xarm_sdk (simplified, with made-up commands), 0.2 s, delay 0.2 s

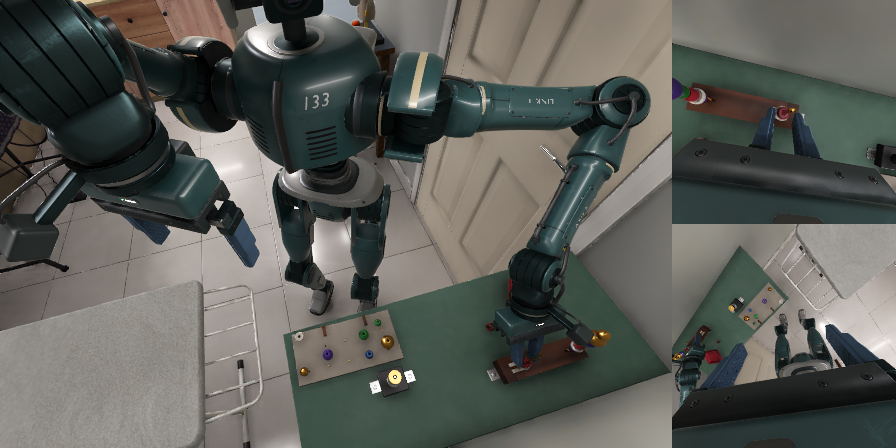R 416 25 1321, 0 0 -100, 0 -100 0, 110. L 321 516 929, 43 26 -87, 52 -86 0, 24. Base. Camera 538 243 1609, -52 -22 -82, -29 96 -8
right.set_servo_cartesian([415.8, 24.7, 1320.5, -180.0, 0.0, 0.0])
right.set_gripper_position(850)
left.set_servo_cartesian([321.1, 515.6, 929.2, 179.8, -29.9, 31.3])
left.set_gripper_position(188)
base.move(0.0, 0.0, 0.0)

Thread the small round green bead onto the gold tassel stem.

right.set_servo_cartesian([415.6, 24.6, 1320.6, -180.0, 0.0, 0.0])
left.set_servo_cartesian([307.4, 441.6, 930.8, 179.7, -30.1, 35.2])
